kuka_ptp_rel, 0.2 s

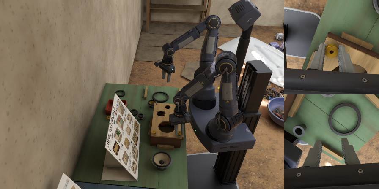R joints -17 -6 -23 125 -26 61 -22, 296 -296 196, 0 0 -100, 47 -88 0, 37. L joints -62 28 -42 130 -14 42 128, 303 138 119, -2 17 -99, 100 9 0, 24. Torso joints 530. Base. Camera 655 1145 1209, -10 -78 -61, -99 13 1

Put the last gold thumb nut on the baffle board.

L: PTP_REL {A1 5.53, A2 -4.58, A3 1.51, A4 1.76, A5 2.77, A6 -3.54, A7 -6.38}
L: GRIP(0.0)
